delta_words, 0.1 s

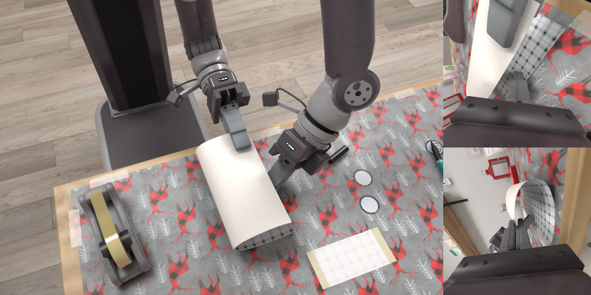R 42 514 314, 32 14 -94, -4 99 13, 6. L 92 557 252, -45 81 -37, 63 58 51, 0. Camera 573, 1 86 51, 100 -1 0

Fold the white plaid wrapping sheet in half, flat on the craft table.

R right 11 away 4 ccw 1 close 1 L left 1 down 3 tipaway 0
